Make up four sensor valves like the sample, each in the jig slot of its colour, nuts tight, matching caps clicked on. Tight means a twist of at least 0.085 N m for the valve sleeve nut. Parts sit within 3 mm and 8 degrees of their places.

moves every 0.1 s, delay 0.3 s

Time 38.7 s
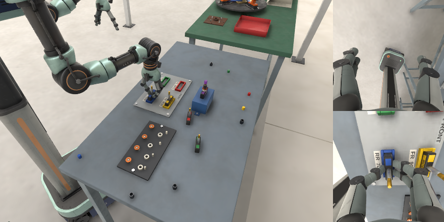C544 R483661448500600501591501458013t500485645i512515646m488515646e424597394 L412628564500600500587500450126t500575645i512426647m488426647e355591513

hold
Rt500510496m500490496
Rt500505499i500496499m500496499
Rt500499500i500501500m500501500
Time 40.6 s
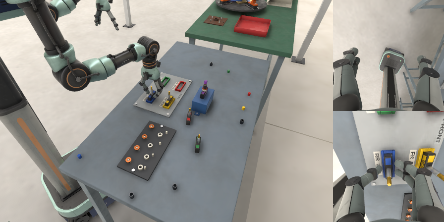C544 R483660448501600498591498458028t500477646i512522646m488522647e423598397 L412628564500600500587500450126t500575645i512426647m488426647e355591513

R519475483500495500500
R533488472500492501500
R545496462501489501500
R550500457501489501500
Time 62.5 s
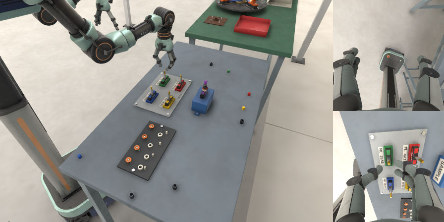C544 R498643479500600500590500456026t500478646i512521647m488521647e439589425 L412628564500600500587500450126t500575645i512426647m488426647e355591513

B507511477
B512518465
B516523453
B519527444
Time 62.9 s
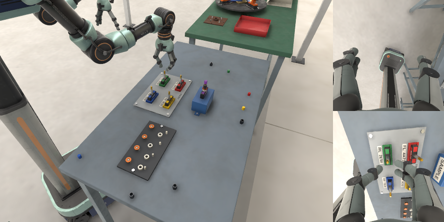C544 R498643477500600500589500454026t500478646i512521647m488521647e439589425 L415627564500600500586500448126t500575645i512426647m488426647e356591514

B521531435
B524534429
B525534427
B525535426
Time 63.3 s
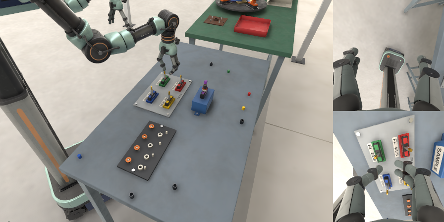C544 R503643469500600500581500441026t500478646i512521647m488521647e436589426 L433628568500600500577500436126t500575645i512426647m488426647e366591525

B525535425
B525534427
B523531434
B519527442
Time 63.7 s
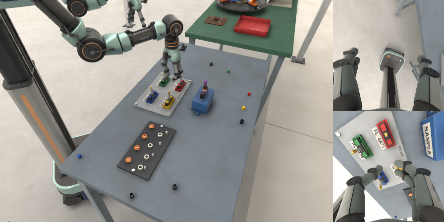C544 R506643456500600500566500425026t500478646i512521647m488521647e432589428 L460628567500600500561500420126t500575645i512426647m488426647e385591540

B515523452
B512519461
B509513474
B504506487
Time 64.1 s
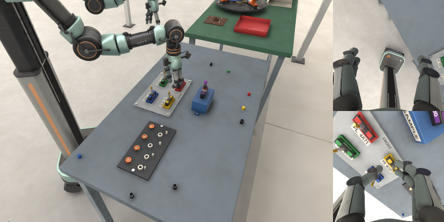C544 R507643442500600500549500413026t500478646i512521647m488521647e428589431 L486628561500600500543500410126t500575645i512426647m488426647e409591551

hold
hold
hold
hold
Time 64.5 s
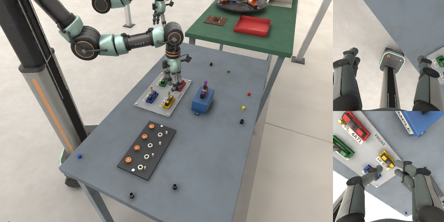C544 R507643439500600500544500410026t500478646i512521647m488521647e427589432 L491628559500600500538500408126t500575645i512426647m488426647e414591552

hold
hold
Rt500496501i500503501m500503501
Rt500482504i500517504m500517504
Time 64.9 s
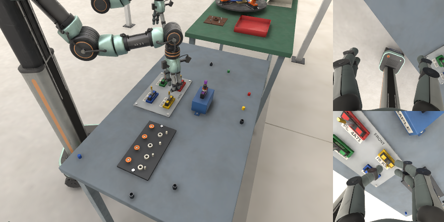C544 R506643439500600500544500410026t500478646i512521647m488521647e427589432 L491628558500600500538500408126t500575645i512426647m488426647e414591552

Rt500465504i500531503m500536503
Rt500457500i500544499m500541500
Rt500466496m500536496
Ri500523496
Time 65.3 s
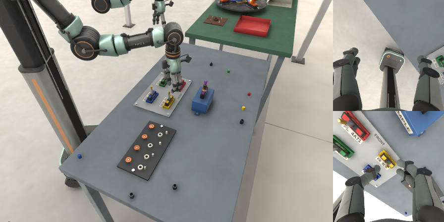C544 R507643439500600500544500410046t500468649i512531650m488531650e427589432 L491628558500600500538500408126t500575645i512426647m488426647e414591552

Rt500489496i500511497
Rt500494498
hold
Rt500501500i500500499
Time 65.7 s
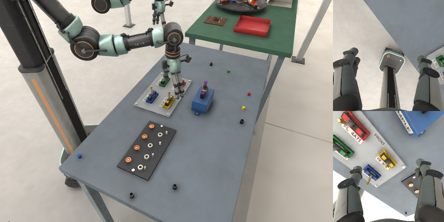C544 R507643439500600500544500410126t500427646i512572647m488572647e427589432 L491628558500600500538500408126t500575645i512426647m488426647e414591552

R498499498500498500500t500511501i500491500m500492500
R497500495500495500500t500513500i500488500m500489499
R495501490500490500500t500511500i500488500m500490500
R493502484500484500500t500508499i500489499m500490499
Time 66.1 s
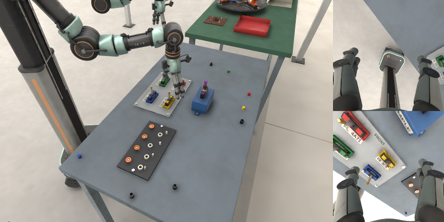C544 R506643439500600500545500411126t500425645i512573647m488573647e427589432 L491628558500600500538500408126t500575645i512426647m488426647e414591552

R491503476500477500500t500506500i500489500m500489500
R490504471500471500500t500505500i500488500m500489500
R489505469500468500500t500506500i500488499m500488500
R488505468500466500500t500507499i500488494m500489496
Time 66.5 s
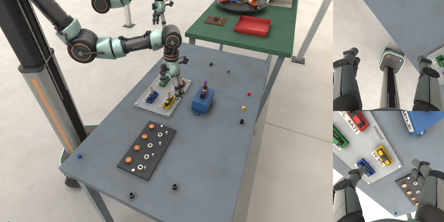C544 R504644432500600500565500424098t500441646i512555646m488556647e425591427 L491628558500600500538500408126t500575645i512426647m488426647e414591552

R487505467500466500500t500508499i500488488m500489492
R488504468500467500500t500508500i500487486m500487485
R488505468500466500500t500509497i500489490m500488488
R488505469500466500500t500509493i500489495m500489492
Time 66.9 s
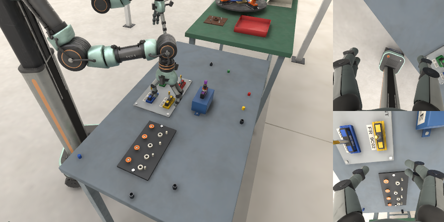C544 R499647418500600500594500465074t500449645i512539641m488541643e420592415 L491628558500600500538500408126t500575645i512426647m488426647e414591552

R488505469500466500500t500510489i500491498m500490497
R488505468500466500500t500512487i500494499m500494499
R488505467500466500500t500510491i500495500m500495500
R487505467500466500500t500508495m500495500
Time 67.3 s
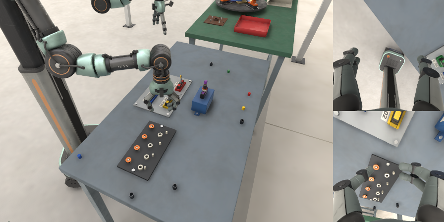C544 R494649404500600500599500516048t500461639i512525631m488527631e415591403 L491628558500600500538500408126t500575645i512426647m488426647e414591552

R488505467500466500500t500506499
R487505467500466500500t500505500m500498500
R487504466500466500500
R487505466500466500500t500504499i500498499m500499499
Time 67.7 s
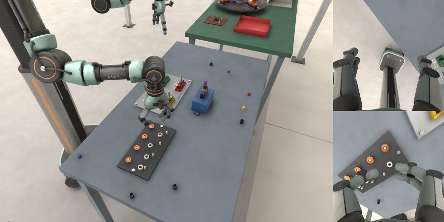C544 R490652390500600500578500562031t500473629i512520631m488521631e410588392 L491628558500600500538500408126t500575645i512426647m488426647e414591552

R487505466500466500500t500504500i500499500m500499500
R486506465500465500500t500502499i500498499m500498499
R487505465500466500500t500504499i500497499m500496499
R486505464500467500500t500501500i500501500m500501500
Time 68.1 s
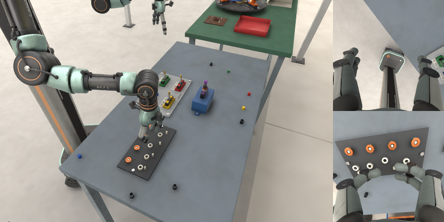C544 R485654376500600500544500590026t500477629i512519630m488520630e407584384 L491628558500600500538500408126t500575645i512426647m488426647e414591552

R488505468500470500500t500500501
R489505472500475499500
R492504480500482499500
R494503488499488500500
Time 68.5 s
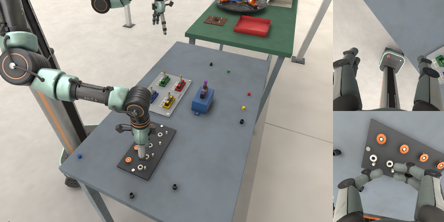C544 R480657360499600500495500600021t500480629i512518630m488518630e405579376 L491628558500600500538500408126t500575645i512426647m488426647e414591552

R497501495499494500500
hold
hold
R499499501
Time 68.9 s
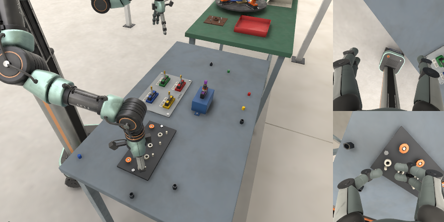C544 R477659352500600500470500595023t500479630i512520630m488520630e404576372 L491628558500600500538500408126t500575645i512426647m488426647e414591552

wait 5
R499498502
hold
hold
R499500501
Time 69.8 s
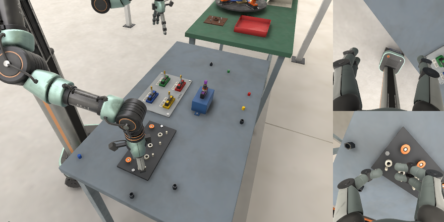C544 R477659352500600500470500595023t500479630i512520630m488520630e404576372 L491628558500600500538500408126t500575645i512426647m488426647e414591552

R498505500
R498511500
R498516500
R499518500t500505500i500496500m500496500
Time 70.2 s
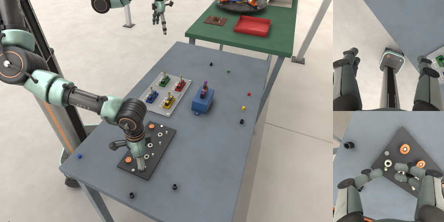C544 R477661352500600500470500595024t500479630i512520630m488520630e404576373 L491628558500600500538500408126t500575645i512426647m488426647e414591552

R499515501
R499510501t500505500i500495500m500496500
R499504501t500503500i500495500m500496500
Rt500503500i500495500m500496500
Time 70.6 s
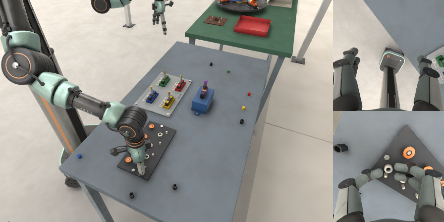C544 R477667352500600500470500595020t500481630i512518630m488518630e407578376 L491628558500600500538500408126t500575645i512426647m488426647e414591552

Ri500495500m500495500
Rt500498500i500495500m500501500
Rt500500498i500500499m500499499
Rt500503498i500499499m500498499
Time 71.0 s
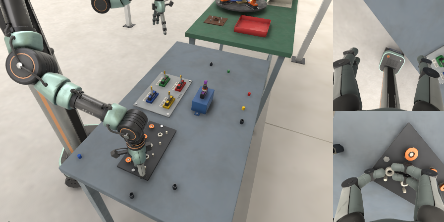C544 R477669352500600500470500595011t500485630i512512631m488514631e408579378 L491628558500600500538500408126t500575645i512426647m488426647e414591552

R499499500t500503498i500501499m500498499
R499499500t500503499i500499499
Rm500498499
R499499500t500502500
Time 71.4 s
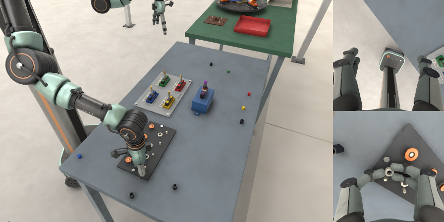C544 R477670352500600500470500595010t500485629i512512630m488514630e408579378 L491628558500600500538500408126t500575645i512426647m488426647e414591552

hold
hold
R499492502
R500485505500499500500m500497499
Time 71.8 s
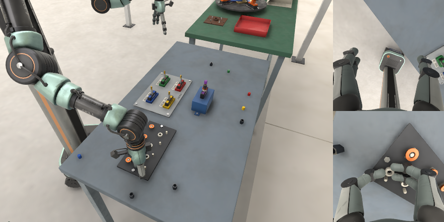C544 R477670352500600500470500595010t500486629i512512630m488514630e408579378 L491628558500600500538500408126t500575645i512426647m488426647e414591552

R504481516i500498499
R508482529501499500500
R512484544502500501500
R516486554502501501500
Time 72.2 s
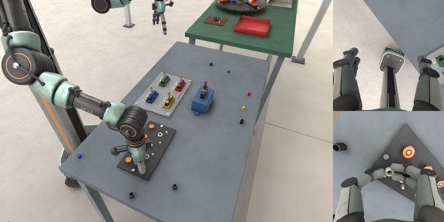C544 R477666353500600500469500595010t500486629i512512630m488514630e407579376 L491628558500600500538500408126t500575645i512426647m488426647e414591552

R518486559502503500500
R517487559502505500500t500503499
R518487560502507501500
R518487560502509501500
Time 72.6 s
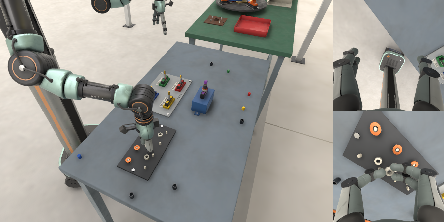C544 R484659376499600503471497596010t500486629i512512630m488513630e407584384 L491628558500600500538500408126t500575645i512426647m488426647e414591552

R518487559502510500500i500497499m500496498
R517488558502511500500
R517487559502511500500
R517487558502511500500
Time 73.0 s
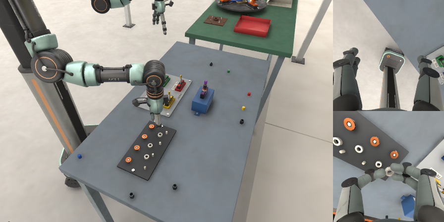C544 R492654402499600505483494598009t500486629i512512630m488513630e413590400 L491628558500600500538500408126t500575645i512426647m488426647e414591552

R516488555502511500500
R514491548501510500500
R510493535501507500500
R505496520501504500500
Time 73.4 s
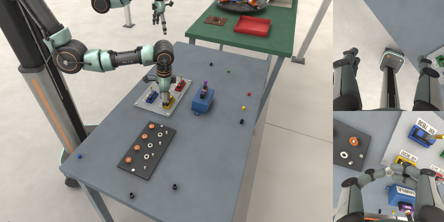C544 R499649425500600508498492600009t500486629i512511630m488513630e418592415 L491628558500600500538500408126t500575645i512426647m488426647e414591552

R502498509
hold
hold
hold
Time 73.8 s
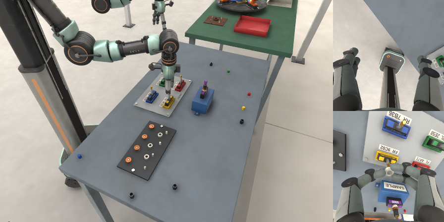C544 R503647438501600509508491599009t500486629i512511630m488513630e423591427 L491628558500600500538500408126t500575645i512426647m488426647e414591552

hold
R498504499500500499500
R497510498
R497513499500500499500
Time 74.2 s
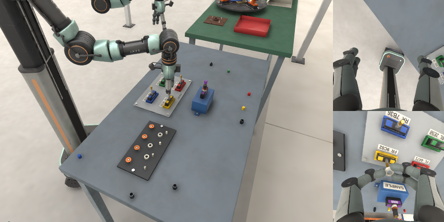C544 R503647438501600509508491599009t500486629i512511630m488513630e423591427 L491628558500600500538500408126t500575645i512426647m488426647e414591552

R498514499
R499514500
R500515500
R500514500
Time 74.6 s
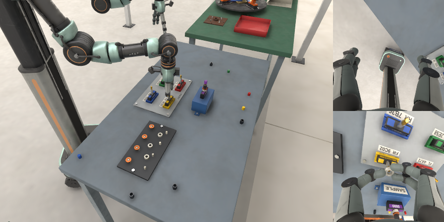C544 R503652438502600509507491599009t500486629i512511630m488513630e422592427 L491628558500600500538500408126t500575645i512426647m488426647e414591552

R499514500
R499513500
R498511500t500502499i500498499m500497498
Rt500501500i500499500m500499500
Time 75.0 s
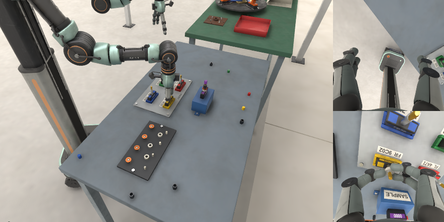C544 R503658438502600509508491599009t500486629i512511630m488513630e423591427 L491628558500600500538500408126t500575645i512426647m488426647e414591552

R499501500t500499500i500501500m500501500
Rt500498500i500502500m500502500
Rt500496500i500504500m500504500
Rt500495501i500505500m500505500
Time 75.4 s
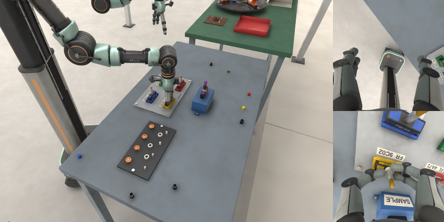C544 R503662438502600509508491599010t500486629i512512631m488514631e423591427 L491628558500600500538500408126t500575645i512426647m488426647e414591552

Rt500493501i500506500
Rt500493501m500503500
Rt500494501i500503500
hold
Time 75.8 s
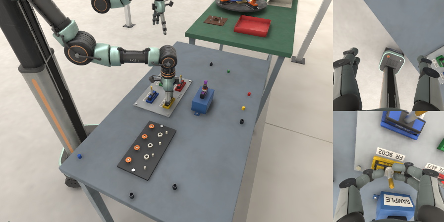C544 R503662438502600509507491599017t500483629i512516630m488518631e423591427 L491628558500600500538500408126t500575645i512426647m488426647e414591552

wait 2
Rt500498502
Rt500499502
hold
R499499500
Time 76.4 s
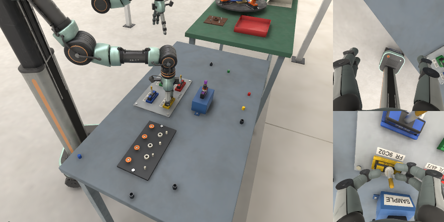C544 R503662438502600509507491599025t500477629i512520631m488520631e423591427 L491628558500600500538500408126t500575645i512426647m488426647e414591552

R499492500t500500501
R499482499t500500501
R498471497500503500500t500502500
R497467495500507500500t500502499
R496474489499517500500
R493486481499528500500
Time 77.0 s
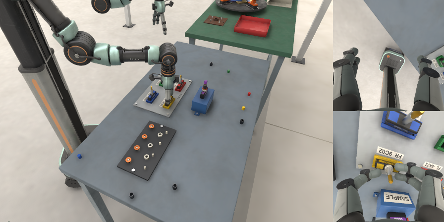C544 R503657438502600509508491599026t500477630i512520631m488520631e422592427 L491628558500600500538500408126t500575645i512426647m488426647e414591552

R491497473499538501500
R490503468500545501500
R489505465500549501500
R489505465499549501500
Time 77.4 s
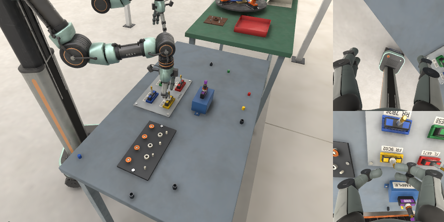C544 R501648431505600507539492592024t500479630i512520631m488520631e418593422 L491628558500600500538500408126t500575645i512426647m488426647e414591552

R489505466499548501500
R489505466500550501500
R489505466500550501500
R489505465500549501500
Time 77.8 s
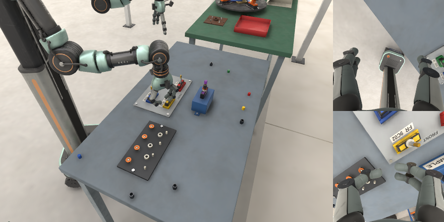C544 R497651416506600502590494543024t500479630i512520631m488520631e413593411 L491628558500600500538500408126t500575645i512426647m488426647e414591552

R489505466500548501500
R490505466501549501500
R489505466501549500500
R489504466501549500500
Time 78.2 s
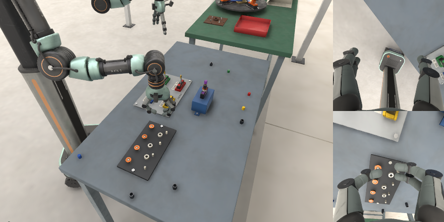C544 R492653401504600498595496470024t500479630i512520631m488520631e410591400 L491628558500600500538500408126t500575645i512426647m488426647e414591552

R489504466501550500500
R489505466501550500500
R489505466501549500500
R489504467501548500500
